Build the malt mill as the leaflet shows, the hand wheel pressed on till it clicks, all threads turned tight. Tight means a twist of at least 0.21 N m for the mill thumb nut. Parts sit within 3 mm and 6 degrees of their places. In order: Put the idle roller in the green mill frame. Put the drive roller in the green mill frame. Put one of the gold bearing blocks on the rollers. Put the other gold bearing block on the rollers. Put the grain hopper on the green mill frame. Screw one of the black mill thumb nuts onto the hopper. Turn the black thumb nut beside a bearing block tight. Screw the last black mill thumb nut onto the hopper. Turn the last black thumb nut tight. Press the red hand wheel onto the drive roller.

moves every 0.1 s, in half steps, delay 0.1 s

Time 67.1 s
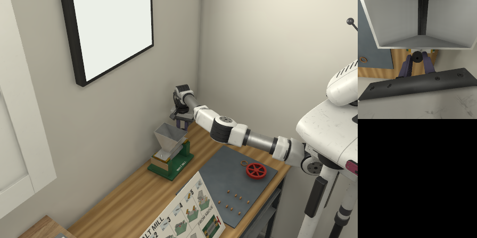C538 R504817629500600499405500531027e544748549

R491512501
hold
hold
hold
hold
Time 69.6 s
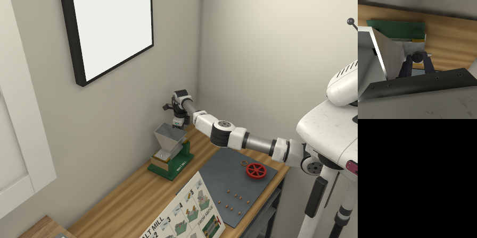C538 R502825630498600499538502592027e544756551

R500506500494598499500
R500504500494564499500
hold
hold
hold
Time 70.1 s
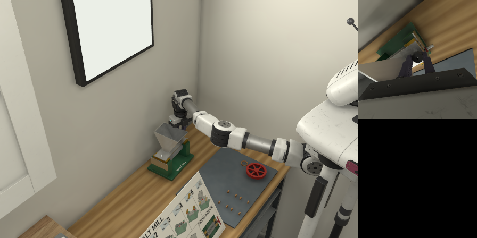C538 R502825630498600497581503558027e544757552

R500504500498502501510
R500504500498502501506
hold
hold
R500500500501474502500
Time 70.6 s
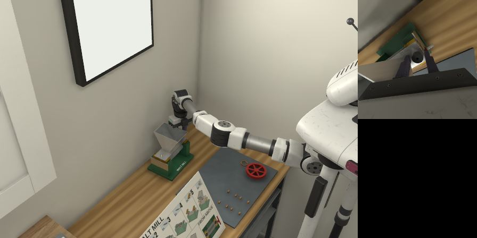C538 R502826630498600497582503557036e544757552

R500500500502430503500
R500500500502398503500
R500500500502386503500
R500498500502384503500
R500498500502384503500
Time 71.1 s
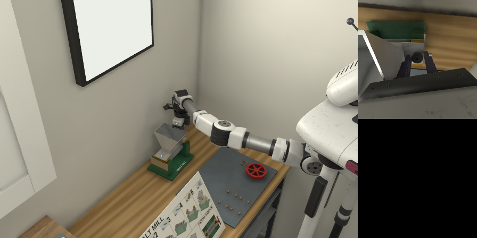C538 R502825630498600497523503597033e544756552

R500500500502384503500
R500500500502384503500
R500500500502384503500
R500500500502384503500
R500500500502384503500
